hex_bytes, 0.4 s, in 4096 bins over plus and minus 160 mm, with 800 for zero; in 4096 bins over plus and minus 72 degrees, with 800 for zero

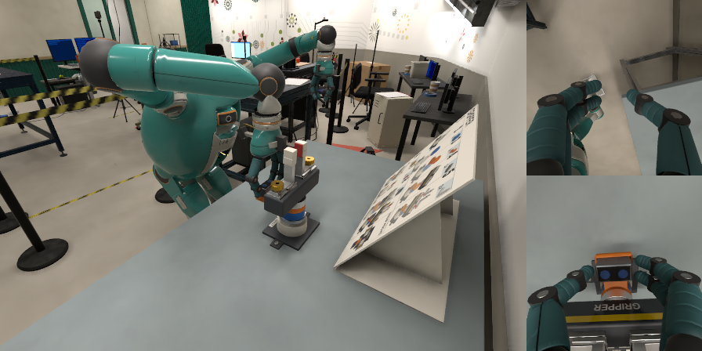R 3 330 531, -1 100 1, 59 0 81, 53, tips 0 -36 145, 12 35 146, -12 34 146. L 248 270 1151, 0 100 -1, 60 -1 -80, 32, tips 0 25 146, 12 -24 146, -12 -25 146. Base. Camera 433, -1 50 87, 100 2 0

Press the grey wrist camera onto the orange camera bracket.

9797D453C8027FE73E936800800800800800800800800800800800800800800800BCA800800800800800800800800800800800800
